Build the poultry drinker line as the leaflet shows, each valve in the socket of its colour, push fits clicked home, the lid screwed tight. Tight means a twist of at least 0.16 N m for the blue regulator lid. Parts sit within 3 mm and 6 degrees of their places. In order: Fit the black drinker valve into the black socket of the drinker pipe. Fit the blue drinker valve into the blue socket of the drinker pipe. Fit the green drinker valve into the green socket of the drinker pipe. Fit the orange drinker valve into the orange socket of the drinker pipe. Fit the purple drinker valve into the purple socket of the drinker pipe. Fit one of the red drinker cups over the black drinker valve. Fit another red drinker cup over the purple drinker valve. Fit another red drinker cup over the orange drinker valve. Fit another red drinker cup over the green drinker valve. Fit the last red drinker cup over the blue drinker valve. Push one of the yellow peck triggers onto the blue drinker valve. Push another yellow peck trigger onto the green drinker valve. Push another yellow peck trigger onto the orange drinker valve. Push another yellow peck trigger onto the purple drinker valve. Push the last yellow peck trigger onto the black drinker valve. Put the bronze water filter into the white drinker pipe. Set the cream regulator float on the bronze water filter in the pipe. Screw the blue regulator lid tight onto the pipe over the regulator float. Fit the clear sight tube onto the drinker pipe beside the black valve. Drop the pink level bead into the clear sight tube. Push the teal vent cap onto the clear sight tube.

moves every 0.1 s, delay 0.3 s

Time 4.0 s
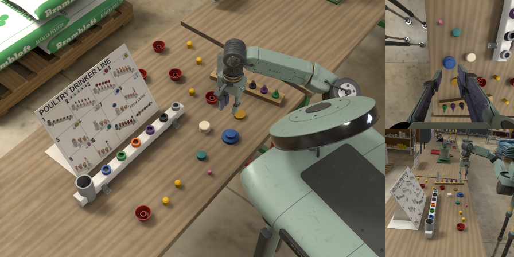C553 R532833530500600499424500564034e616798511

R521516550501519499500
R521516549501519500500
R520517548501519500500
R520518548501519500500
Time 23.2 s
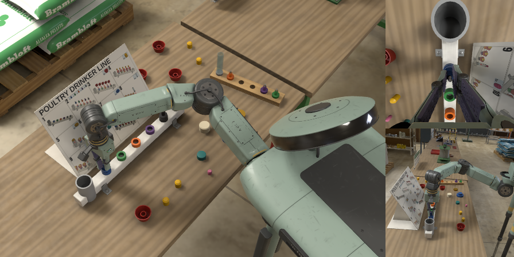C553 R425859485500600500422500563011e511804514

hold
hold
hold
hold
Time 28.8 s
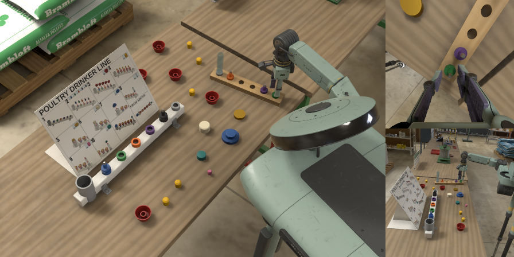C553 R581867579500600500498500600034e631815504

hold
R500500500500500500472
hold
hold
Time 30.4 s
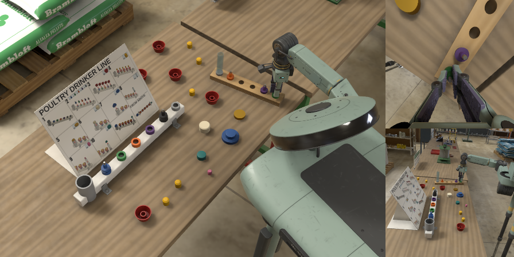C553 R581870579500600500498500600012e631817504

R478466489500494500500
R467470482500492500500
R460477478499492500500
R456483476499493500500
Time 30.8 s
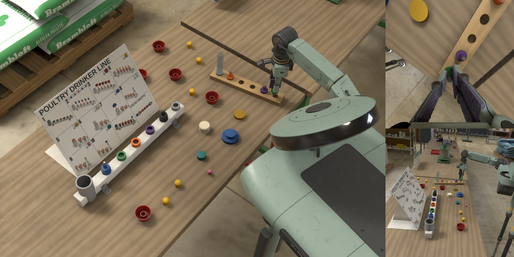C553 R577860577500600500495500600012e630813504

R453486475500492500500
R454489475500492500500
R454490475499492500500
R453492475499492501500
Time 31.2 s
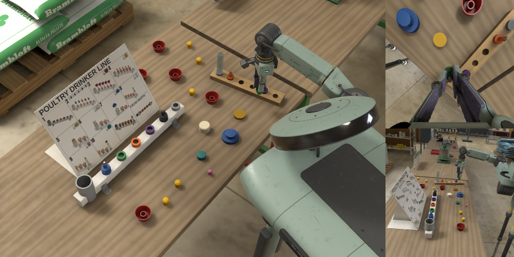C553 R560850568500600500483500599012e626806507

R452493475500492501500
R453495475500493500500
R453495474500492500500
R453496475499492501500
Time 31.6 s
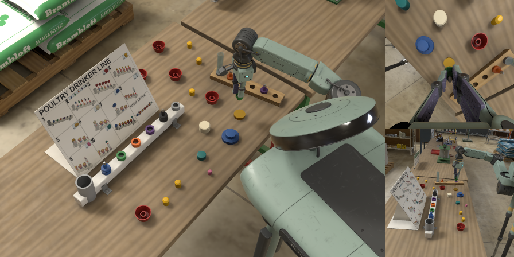C553 R540847556500600500471500596012e618802512

R452497475499492501500
R452498475500492500500
R453498475500492500500
R454498475500493501500
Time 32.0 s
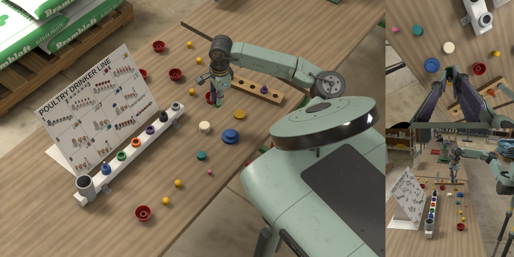C553 R519844545500600500460500592012e606799519

R453499474500493501500
R453500474500492501500
R453500475500492501500
R452500475500492500500
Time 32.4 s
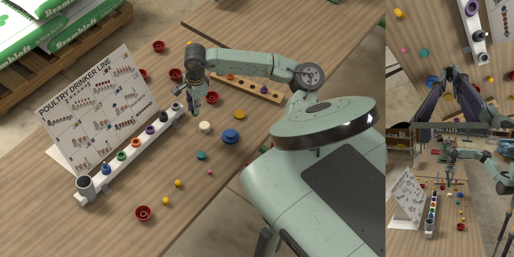C553 R499844534501600500450500587012e590796525

R452501474500492500500
R453502475500492501500
R454503475500492501500
R453504475500492501500
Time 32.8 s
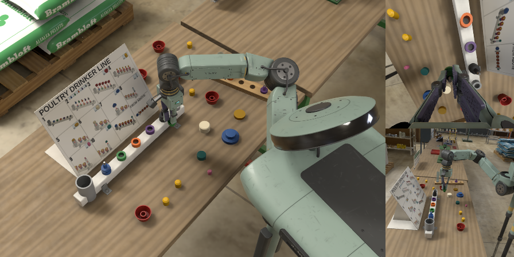C553 R478844522501600500440501580012e570794528

R453505475500492501500
R454506476500493501500
R456507477500493501500
R463509480500494501500
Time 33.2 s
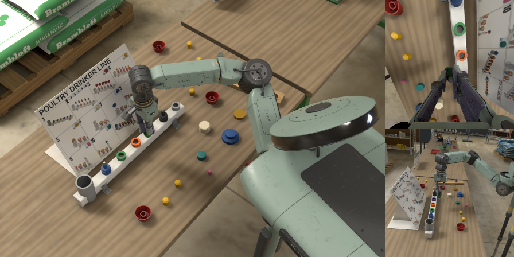C553 R458845511501600500431501572012e548794527

R471510484501495501500
R481511490500496501500
R492511496
R498507500
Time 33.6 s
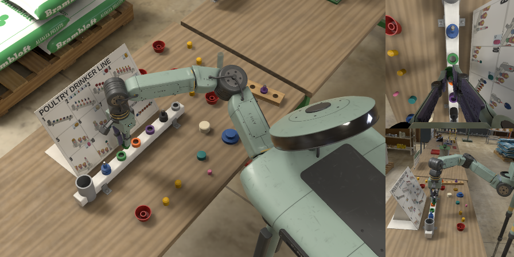C553 R440849501501600500424501565012e529797522

hold
hold
hold
hold
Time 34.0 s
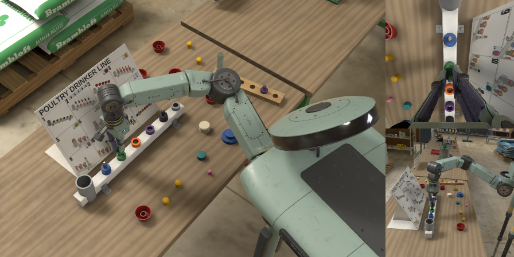C553 R437852499500600500422500563012e524799520

R501500500
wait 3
R500506500
R499511500
R499514500
R500513499
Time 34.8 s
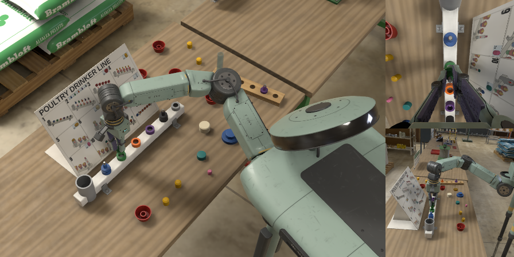C553 R437852499500600500422500563012e525799521

R500513500
R500515500
R500517500500500499500
R500520500
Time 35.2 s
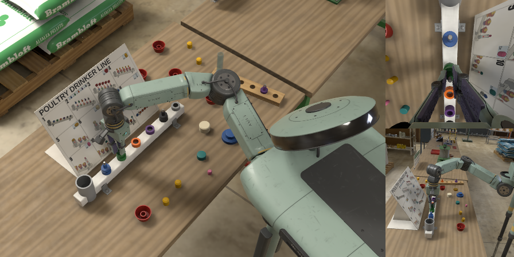C553 R437857499500600500422500563012e524801521

R500520500
R500517500
R500508500
R500502500
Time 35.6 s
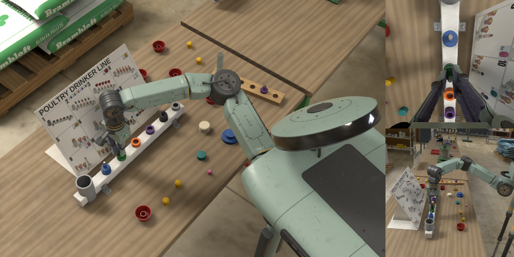C553 R437859499499600501422499563012e524802522

R500498500
R500496499
hold
hold
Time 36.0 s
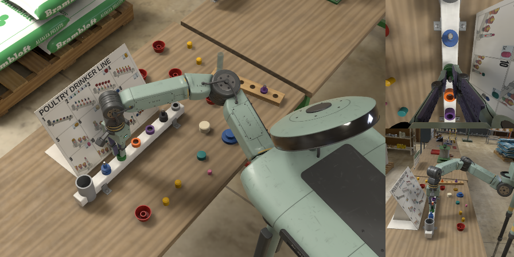C553 R437859499500600500422500563011e524803522

R500496499500500500514
hold
hold
hold
R500501501
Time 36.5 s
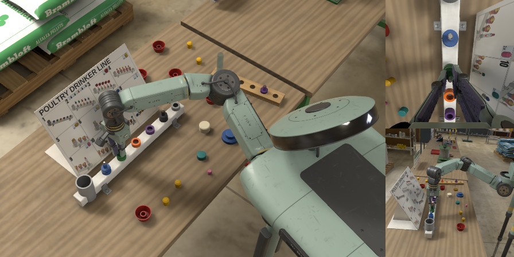C553 R437859499500600500422500563012e524802522

hold
hold
hold
R500490500
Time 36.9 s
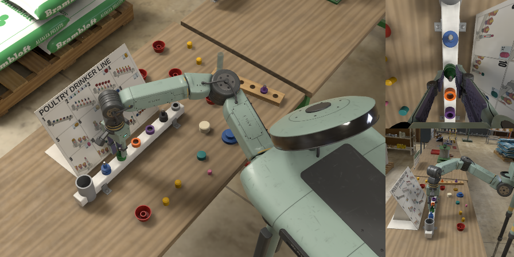C553 R437858499500600500422500563025e524802521

R501479501500500500509
R506473505500503500500
R513475511500506500500
R524479521500510500500
R535484529500513500500
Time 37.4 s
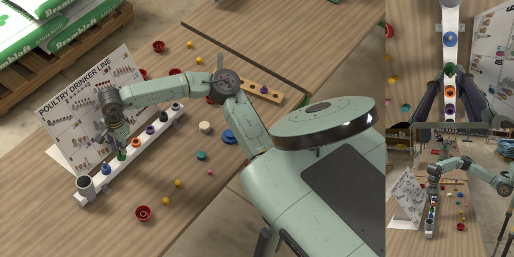C553 R437854499500600500422500563026e524800521

R542488532499514500500e543497514
R542492531499513499500e541506514
R544495532500514499500e543507512
R544496531500514499500e545501507
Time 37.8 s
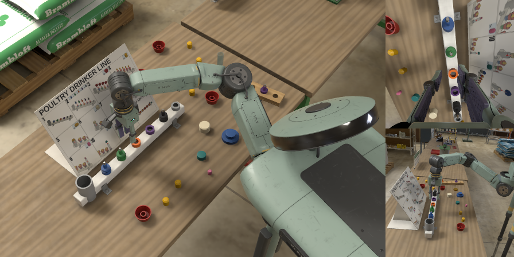C553 R447845508500600501432499573034e535795523

R543497530500514500500
R544498530500514499500
R544499531500514499500
R544499531500514499500
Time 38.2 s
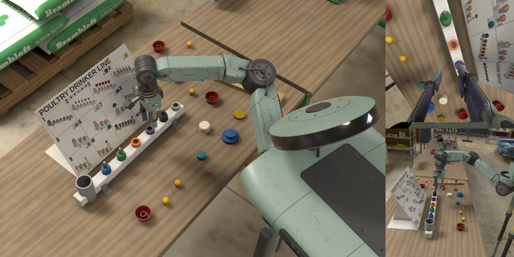C553 R466842522500600500448500586034e554796528

R543500531500514500500
R544501532500514500500
R541501533500513499500
R540502534500513499500
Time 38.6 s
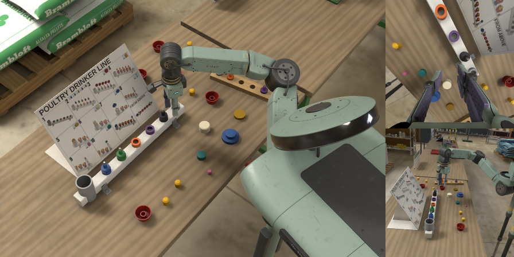C553 R484841535500600500468500595034e573796528

R540503535500514499500
R539504537500514500500
R537505539500514500500
R536506540500514500500
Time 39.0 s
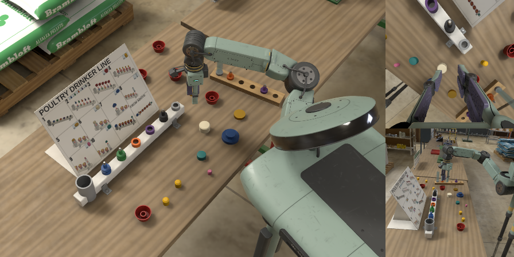C553 R503841550500600500488500599034e588797526

R533506542501514499500
R531508544501514499500
R527510545500514500500e497502502
R524512545501514500500
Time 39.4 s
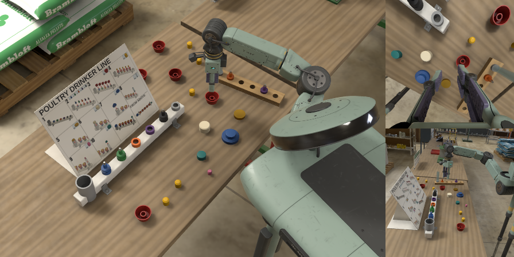C553 R519843566499600499509501600034e596800524

R521513546501514499500
R517517544501513499500
R512520537501511500500
R508521527501509500500
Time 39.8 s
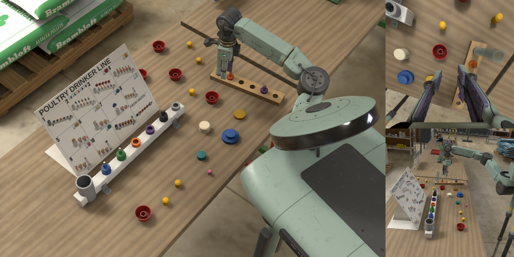C553 R531847586500600499530501595034e596801525

R503519515501506500500
R500515505501503500500
R498508501
R499502500
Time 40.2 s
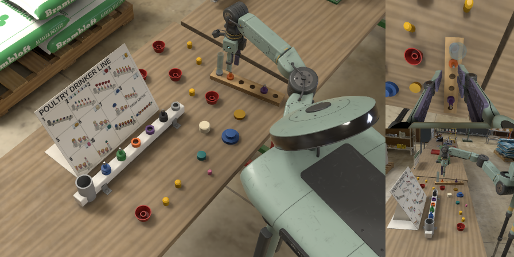C553 R537856602500600499546501589034e588807529

hold
hold
R499508500
R500516500
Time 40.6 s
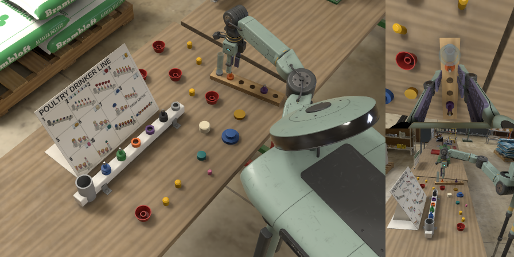C553 R537860603500600499548501588034e588809530

R500520500
R500519500
R500515500
R501510500
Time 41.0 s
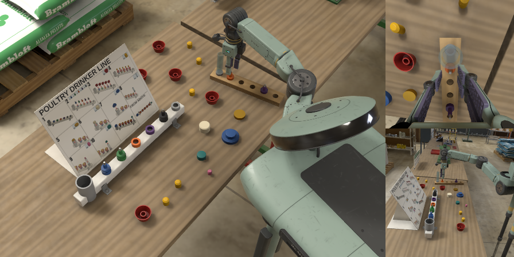C553 R537863603500600500548500588034e589810530

R500505500
hold
hold
R500499500500500500472
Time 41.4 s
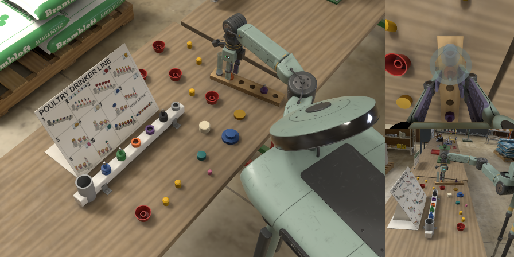C553 R537870603500600500548500588034e590814530

hold
hold
hold
hold
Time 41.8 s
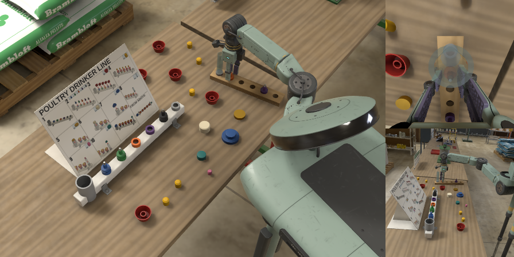C553 R537870603500600500548500588032e590814530

hold
hold
hold
hold
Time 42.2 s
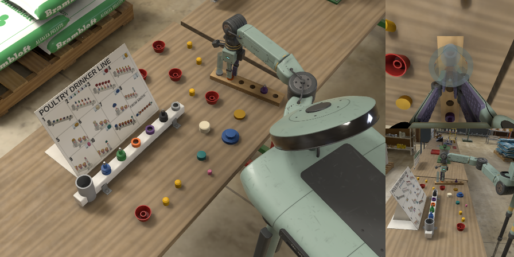C553 R537870603500600500548500588012e590814530

hold
hold
hold
R500490500
